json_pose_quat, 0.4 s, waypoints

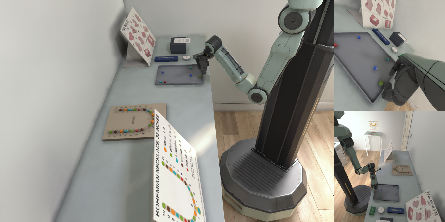R 145 -449 48, 0 0 -100, -45 -89 0, 11, tips 22 35 129, 23 78 131, 8 52 89, -13 49 80. Base. Camera 1071 451 859, -44 -62 -65, -77 63 -8
{"arm": {"position": [0.145, -0.449, 0.048], "rotation": [0.001, 0.972, -0.233, 0.002], "gripper": 0.011, "thumb": [0.022, 0.035, 0.129], "index": [0.023, 0.078, 0.131], "middle": [0.008, 0.052, 0.089], "ring": [-0.013, 0.049, 0.080]}, "base": [0.000, 0.000, 0.000]}

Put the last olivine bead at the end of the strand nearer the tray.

{"arm": {"position": [0.150, -0.450, 0.018], "rotation": [0.000, 0.951, -0.308, -0.001], "gripper": 0.012, "index": [0.023, 0.077, 0.131], "middle": [0.008, 0.053, 0.089]}}
